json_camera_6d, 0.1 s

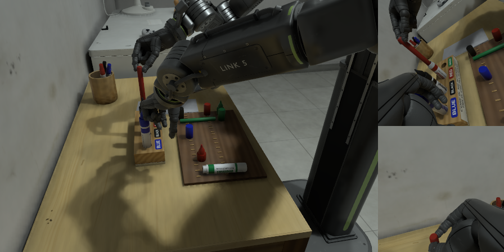R -118 -143 684, -26 93 -24, -93 -18 31, 2, tips 13 29 105, 14 50 106, 5 37 56, -8 35 50, -18 34 45. L -50 6 621, 1 83 55, 55 46 -70, 31, tips 13 -17 104, 20 -61 105, 5 -61 106, -8 -34 55, -18 -33 50. Base. Camera 1195, -1 -84 -54
{"right": {"position": [-0.118, -0.143, 0.684], "rotation": [-0.251, -0.304, -0.919, -0.931, -0.183, 0.315], "gripper": 0.002, "thumb": [0.013, 0.029, 0.105], "index": [0.014, 0.050, 0.106], "middle": [0.005, 0.037, 0.056], "ring": [-0.008, 0.035, 0.050], "little": [-0.018, 0.034, 0.045]}, "left": {"position": [-0.050, 0.006, 0.621], "rotation": [0.838, -0.307, 0.451, 0.546, 0.458, -0.702], "gripper": 0.031, "thumb": [0.013, -0.017, 0.104], "index": [0.020, -0.061, 0.105], "middle": [0.005, -0.061, 0.106], "ring": [-0.008, -0.034, 0.055], "little": [-0.018, -0.033, 0.050]}, "base": [0.000, 0.000, 0.000]}

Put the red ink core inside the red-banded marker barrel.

{"right": {"position": [-0.118, -0.136, 0.689], "rotation": [-0.251, -0.304, -0.919, -0.931, -0.183, 0.315], "gripper": 0.000, "thumb": [0.013, 0.033, 0.103], "index": [0.014, 0.045, 0.104], "middle": [0.005, 0.037, 0.056], "ring": [-0.008, 0.035, 0.050], "little": [-0.018, 0.034, 0.045]}, "left": {"position": [-0.034, 0.009, 0.625], "rotation": [0.838, -0.307, 0.451, 0.546, 0.458, -0.702], "gripper": 0.031, "thumb": [0.013, -0.017, 0.104], "index": [0.020, -0.062, 0.105], "middle": [0.005, -0.061, 0.106], "ring": [-0.008, -0.034, 0.055], "little": [-0.017, -0.033, 0.049]}, "base": [0.000, 0.000, 0.000]}
